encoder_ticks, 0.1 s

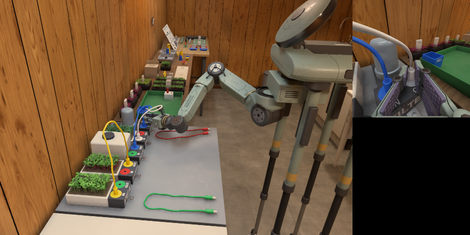R joints 54 109 -118 121 -164 90 123, 827 -156 74, 79 -58 -19, -59 -81 1, 14. Torso joints 617. Base. Camera 560 1157 751, 7 -89 -45, -100 -9 2
2662,3283,709,3421,187,3077,3447,14,617,0,0,2048

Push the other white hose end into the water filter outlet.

2665,3283,712,3423,186,3078,3448,0,618,0,0,2048
